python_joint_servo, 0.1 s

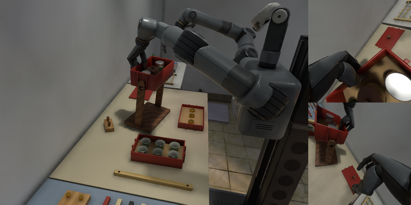R joints 119 120 -98 113 117 -71 -12, 483 -422 304, -1 0 -100, 88 48 -1, 28, tips 17 16 123, 26 77 125, 6 44 75, -13 41 67. L joints 119 25 -90 72 109 -76 52, 579 -129 262, -32 11 -94, -90 28 34, 2, tips 17 -38 123, 24 -56 125, 6 -56 124, -14 -43 56. Torso joints 520. Base. Camera 318 895 636, 16 -87 -46, -98 -20 4
right.servo_j([2.078, 2.090, -1.712, 1.973, 2.043, -1.236, -0.204])
right.gripper.move(0.028)
right.move_thumb(0.017, 0.016, 0.123)
right.move_index(0.026, 0.077, 0.125)
right.move_middle(0.006, 0.044, 0.075)
right.move_ring(-0.013, 0.041, 0.067)
left.servo_j([2.080, 0.432, -1.564, 1.252, 1.908, -1.327, 0.911])
left.gripper.move(0.002)
left.move_thumb(0.017, -0.038, 0.123)
left.move_index(0.024, -0.056, 0.125)
left.move_middle(0.006, -0.056, 0.124)
left.move_ring(-0.014, -0.043, 0.056)
torso.move(0.520)
base.move(0.000, 0.000, 0.000)

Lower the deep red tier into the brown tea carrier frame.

right.servo_j([2.078, 2.096, -1.710, 1.979, 2.042, -1.236, -0.203])
right.gripper.move(0.029)
right.move_index(0.026, 0.078, 0.125)
right.move_ring(-0.013, 0.041, 0.066)
left.servo_j([2.103, 0.421, -1.526, 1.186, 1.931, -1.395, 0.875])
left.gripper.move(0.000)
left.move_thumb(0.020, -0.061, 0.113)
left.move_index(0.023, -0.039, 0.119)
left.move_middle(0.006, -0.042, 0.118)
